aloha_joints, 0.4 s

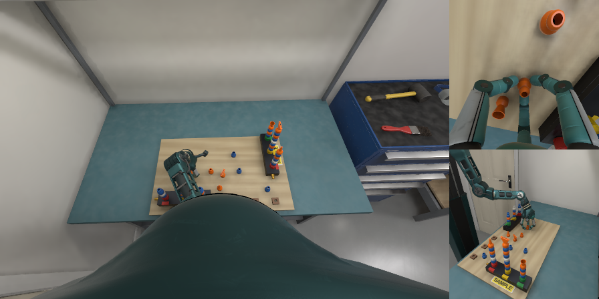R joints -25 12 78 -26 -58 -138, 480 143 28, 0 0 -100, -99 17 0, 26, tips 0 -21 153, 18 11 153, -20 11 153. Torso joints 838. Base. Camera 98 -3 867, 51 -3 -86, -5 -100 0
[-0.438, 0.205, 1.359, -0.446, -1.012, -2.407, 0.18, 0.000, -0.021, 0.153, 0.018, 0.011, 0.153, -0.020, 0.011, 0.153, 0.838, 0.000, 0.000, 0.000]

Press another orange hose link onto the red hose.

[-0.439, 0.207, 1.338, -0.453, -0.993, -2.393, 0.03, 0.000, 0.003, 0.140, -0.011, -0.006, 0.134, 0.010, -0.005, 0.134, 0.838, 0.000, 0.000, 0.000]
